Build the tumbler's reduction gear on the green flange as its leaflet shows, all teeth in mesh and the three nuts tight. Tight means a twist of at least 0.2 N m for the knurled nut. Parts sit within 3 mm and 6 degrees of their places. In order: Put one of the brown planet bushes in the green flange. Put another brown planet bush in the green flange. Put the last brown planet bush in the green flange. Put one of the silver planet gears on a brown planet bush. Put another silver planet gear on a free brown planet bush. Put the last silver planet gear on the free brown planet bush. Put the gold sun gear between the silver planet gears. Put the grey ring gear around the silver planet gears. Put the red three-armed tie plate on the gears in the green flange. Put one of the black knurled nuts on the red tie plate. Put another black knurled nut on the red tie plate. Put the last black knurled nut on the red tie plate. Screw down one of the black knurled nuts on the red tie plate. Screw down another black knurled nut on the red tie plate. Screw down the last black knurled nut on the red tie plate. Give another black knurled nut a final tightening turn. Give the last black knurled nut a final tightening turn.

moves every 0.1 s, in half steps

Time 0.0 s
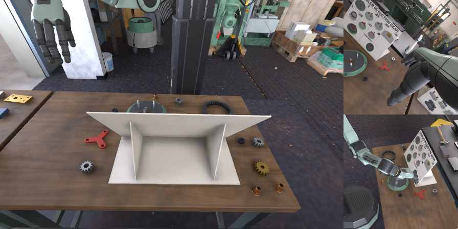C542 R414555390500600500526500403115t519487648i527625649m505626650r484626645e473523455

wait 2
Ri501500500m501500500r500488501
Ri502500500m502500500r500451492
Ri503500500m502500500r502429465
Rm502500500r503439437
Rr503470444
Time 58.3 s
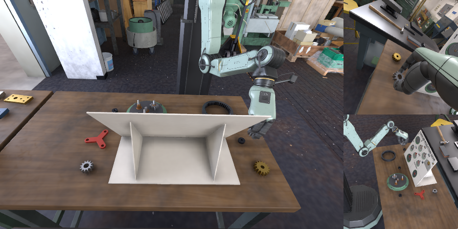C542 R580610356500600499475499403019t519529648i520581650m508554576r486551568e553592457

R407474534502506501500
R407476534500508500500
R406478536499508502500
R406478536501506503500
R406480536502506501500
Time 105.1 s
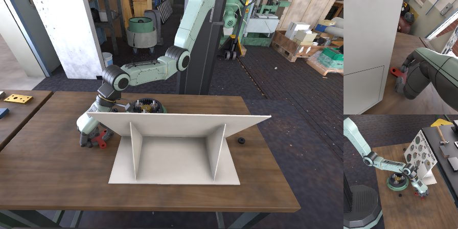C542 R435627349500600500423500436006t523538629i525573630m508552582r487549573e509580439

Rm500500496r500501497
hold
Rm500501497r500501497
hold
R500492500
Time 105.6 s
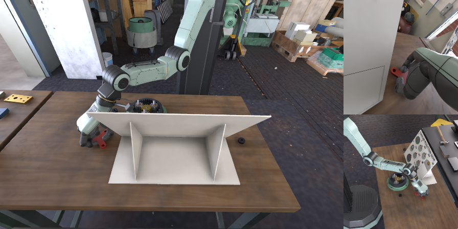C542 R435627349500600500423500436007t523537629i524573630m508553577r486550569e509579439

R500470500m500501499r500502499
R501444503499506502500
R505422509499516502500
R517420527500522500500
R531432550501526498500
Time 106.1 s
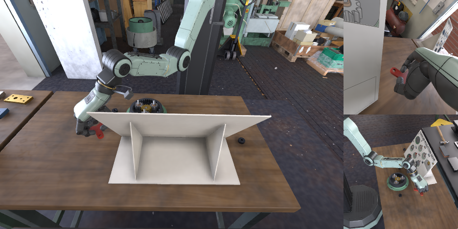C542 R437612352499600499417499444007t523538629i524573631m508554576r486552568e510580438

R546456572503530499500
R554480582503530499500
R560494582503530499500
R569500577503530499500
R576502567503530499500
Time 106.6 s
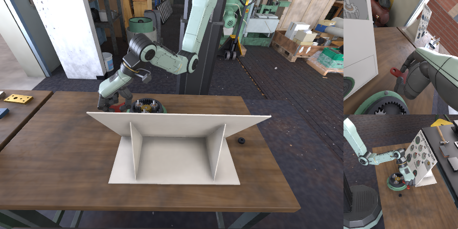C542 R452606373499600499405499470007t523538629i524573631m508554576r486552568e523588450

R580502558503530499500
R577502548503528499500
R570502541501522498500
R555506530501518498500
R541512522503514499500
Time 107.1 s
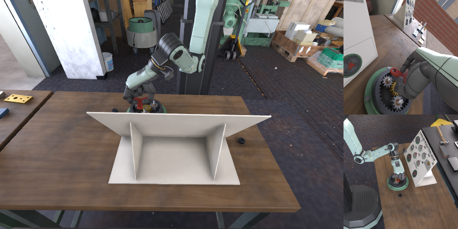C542 R472607385499600498400499494007t523538629i524573631m508554576r486552568e533592461

R525510513503508499500
hold
R502500501
R500500500501500498500
hold
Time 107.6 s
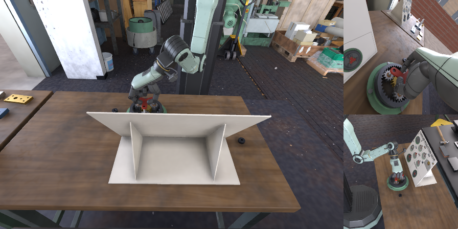C542 R475609387500600499400500497007t523538629i524573631m508554576r486552568e535593462

R500500500
R500504500500498500500
R502508501
R502508501500498500500
R500512500
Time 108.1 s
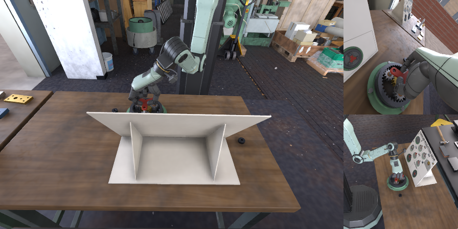C542 R475610387500600499400500496007t523538629i524573631m508554576r486552568e535593463

R500516500
R502518501
R502518501
R500514500
R500508500
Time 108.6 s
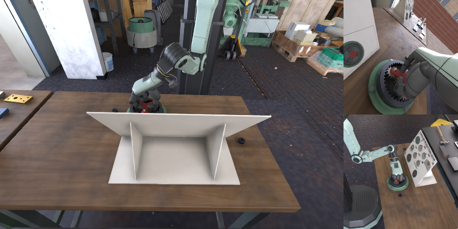C542 R475615387500600500400500496007t523538629i524573631m508554576r486552568e536593465

R500504500
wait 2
R500502500t500511495i502488494
Rt500504498i501496498
R500502500t500499500i500501500
hold
Rt500499500i500501500
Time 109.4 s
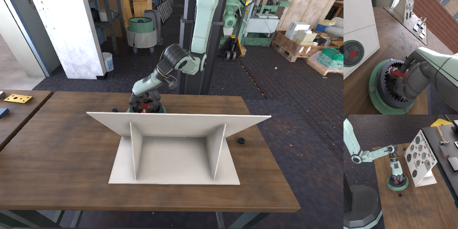C542 R475616387500600499400500496009t523536629i524574631m508554576r486552568e536594465

R500498500t500499500i500501500
R500486500t500496500i499503500
R500472500t500493500i499508500m500499504r500499503
R500460500m500500507r500499506
R500454500t500498500m500500507r500499506
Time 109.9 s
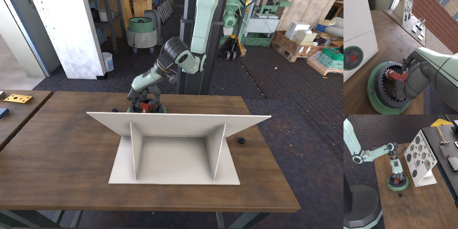C542 R475609387500600499400500496019t523529629i523582631m508554581r486551572e535593463

R500452500i500501500m500500507r500499506
R498458499m500499506r500498505
R498476499m500499505r500498505
R500492500m500499503
hold
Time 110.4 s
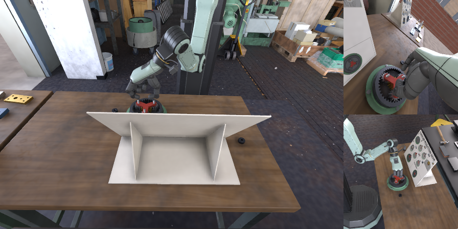C542 R475602387500600499400500496018t523530629i523582631m508552589r486549579e533592459

Rm500500501
hold
Rt500497504i499504506
Rt500486515i497517516
Rt500471520i497533518
Rt498464514i498533511
Rt499471505i500524502
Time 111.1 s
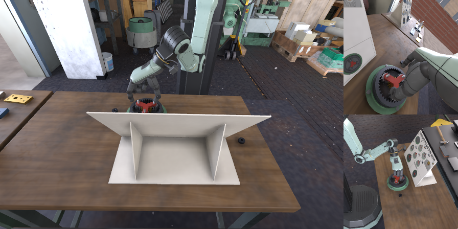C542 R475602387500600500400500496061t522504649i519615650m508553589r486549579e533592459

Rt497484499
Rt498493499
hold
Ri500502499
R490500502t500503501i500497501
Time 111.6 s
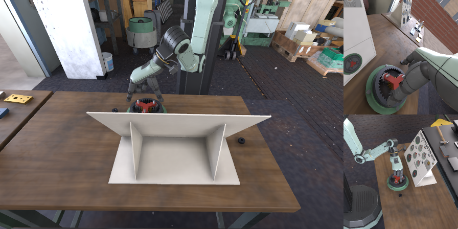C542 R475602387500600500400500496082t519487647i520622649m508553589r486549579e533592459

R470500504t500506502i500493501
R447502506t500509501i500491500
R427506508t500511500i500490499
R413512511502500501500t500511499i500491499
R408518511502498501500t500509500i500491500
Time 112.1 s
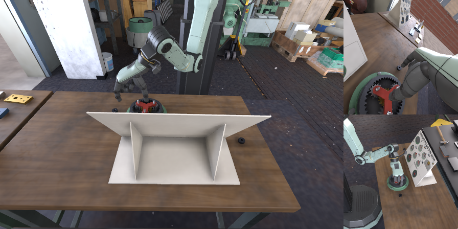C542 R459603389500600500400500496061t520500649i520608650m508553589r486549579e527591456

R413524511t500509500i500490500
R426528510t500510500i500489500
R442528508t500511500i500489500
R458524506t500511500i500489500
R472516503t500511500i500489500
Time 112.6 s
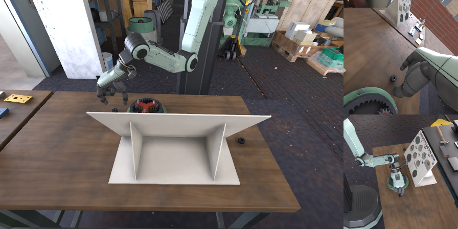C542 R440610391501600501400501495038t520515649i520592650m508553589r486549579e521589456

R488508502t500510500i500495500
Rt500510500i500496500
Rt500500499i500498500
Rt501507498i501488498m500500498r500500498
Rt500501500i500498500m500500501r500500501
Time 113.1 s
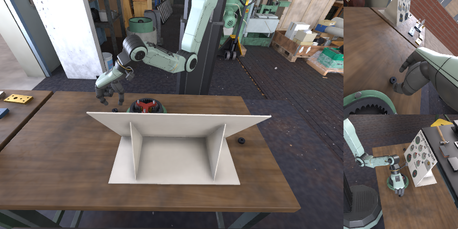C542 R439611392500600500400500495024t520525648i520584650m508553589r486549579e521589456

Rt500502501m500500501r500500501
Rt500500501i500500501m500500501r500500501
Rt500511498i501488498m500500497r500500497
Rt500501500i499500500m500500499r500499500
Ri499504500m500500501r500500501
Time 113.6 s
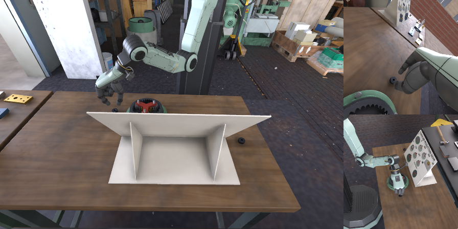C542 R439611392500600500400500495012t520533648i521576649m508552588r487548578e521589456

hold
R500502500
R500512500
R500524500498498499500
R500532500
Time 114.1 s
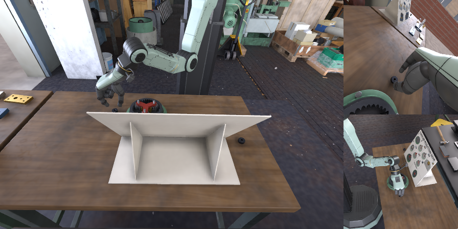C542 R439614391500600500400500494020t520529649i520583650m508552590r486548580e521590457

R499534502
R500530500
R500522500
R500512500
hold
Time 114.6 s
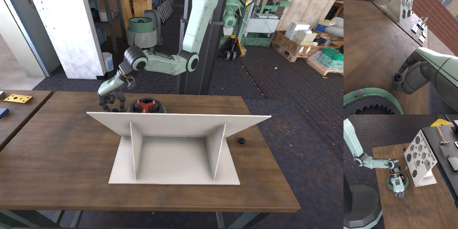C542 R438621392500600500400500494020t520529649i520583650m508552590r486548580e523591459

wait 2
R500500500t500503500i500498500
R500502500t499505500i500496500
hold
Rt500505500i500496500
Rt500504500i500496500
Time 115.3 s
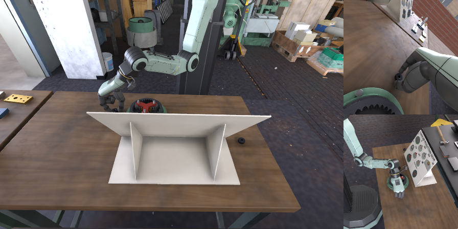C542 R438621392500600500400500494013t519534649i520580650m508552590r486548580e523591459

Rt500504500i500496500
Rt500501500i500496500
Rt500503499i500497499r500500499
Rt501508498i501492498m500500497r500500497
Rt502514496i502487496m500499496r500500496
Rt501515496i502487496
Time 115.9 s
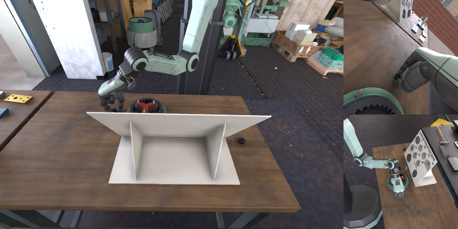C542 R438621392500600500400500494009t519536648i521576650m508552587r486549577e523591459

Rt501515496i502486496m500500496r500500496
Rm500500496
Rm500500496r500500497
R500498500t502515496m500500496r500501497
R500482500
